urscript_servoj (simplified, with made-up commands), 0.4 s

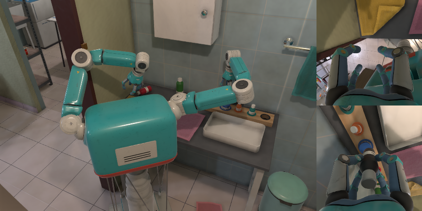R joints 90 137 -82 103 -70 97 96, 211 -640 188, 1 0 -100, 33 94 0, 32, tips 0 -26 122, 25 0 122, 0 20 122, -20 0 122. L joints 144 16 -75 92 -59 103 11, 268 -57 275, 34 30 -89, 1 -95 -31, 56, tips 0 34 123, 35 0 123, 0 -35 123, -35 0 123. Torso joints 323. Base. Camera -925 95 1020, 78 -20 -59, -27 -96 -3
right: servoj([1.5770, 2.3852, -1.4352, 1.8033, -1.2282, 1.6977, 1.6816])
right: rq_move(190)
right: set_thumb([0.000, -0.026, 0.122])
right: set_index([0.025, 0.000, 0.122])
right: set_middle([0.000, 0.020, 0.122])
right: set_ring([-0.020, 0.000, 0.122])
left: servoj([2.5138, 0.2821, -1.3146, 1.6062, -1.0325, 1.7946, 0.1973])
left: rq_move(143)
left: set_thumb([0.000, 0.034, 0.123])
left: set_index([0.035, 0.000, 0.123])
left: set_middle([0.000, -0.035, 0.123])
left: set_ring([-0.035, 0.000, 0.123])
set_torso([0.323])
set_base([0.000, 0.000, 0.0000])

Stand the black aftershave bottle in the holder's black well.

right: servoj([1.5614, 2.4304, -1.4946, 1.5191, -1.2786, 1.7368, 1.4237])
right: rq_move(220)
right: set_thumb([0.000, -0.009, 0.115])
right: set_index([0.001, 0.000, 0.110])
right: set_middle([0.000, -0.003, 0.109])
right: set_ring([0.002, 0.000, 0.109])
left: servoj([2.5127, 0.2819, -1.3153, 1.6082, -1.0331, 1.7928, 0.1987])
left: rq_move(142)
left: set_index([0.034, 0.000, 0.123])
left: set_middle([0.000, -0.034, 0.123])
left: set_ring([-0.034, 0.000, 0.123])
set_torso([0.324])
set_base([0.000, 0.000, 0.0005])
